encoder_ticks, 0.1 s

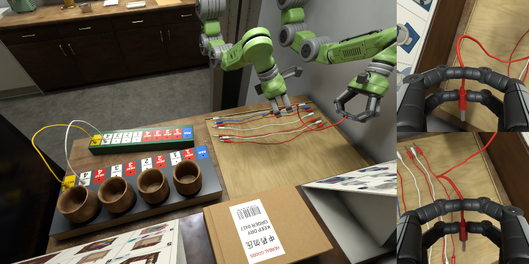R joints -3 6 77 45 77 -135 83, 605 -58 1082, 27 45 -85, 94 -32 13, 0, tips 18 -5 128, 18 5 129, -18 11 128, -18 -11 128. L joints 3 28 50 47 72 -128 68, 693 119 1084, 36 -42 -84, -92 -30 -24, 0, tips 18 5 129, 18 -4 129, -18 -11 128, -18 10 127. Torso joints 706. Base. Camera 1037 -430 1544, -66 10 -75, 19 98 -4
2010,2118,2922,2555,2927,514,2988,0,18,-5,128,18,5,129,-18,11,128,-18,-11,128,2080,2372,2622,2580,2869,590,2826,0,18,5,129,18,-4,129,-18,-11,128,-18,10,127,706,0,0,2048

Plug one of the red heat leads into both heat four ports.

2004,2087,2983,2577,2966,547,3027,0,18,17,109,18,-28,98,-18,-21,100,-18,21,101,2088,2365,2657,2598,2882,643,2881,0,18,-17,109,18,29,96,-18,22,100,-18,-21,101,707,0,0,2048
